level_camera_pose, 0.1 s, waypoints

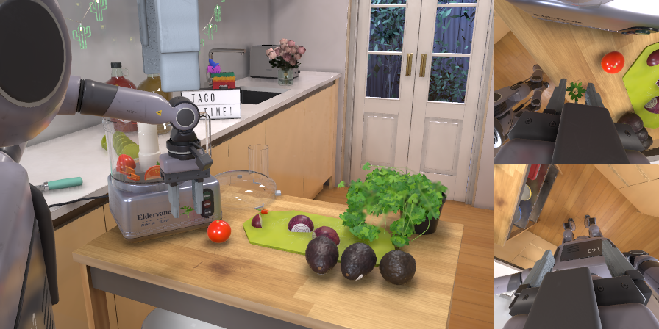R -68 52 418, 0 100 0, 32 0 -95, 94. L -138 421 963, -2 100 1, 92 1 39, 39. Camera 538, -1 32 95, 100 2 0
R483513355500600500532500405094 L466605491498600501592501539039

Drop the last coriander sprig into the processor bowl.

L465590492499600500592501540038
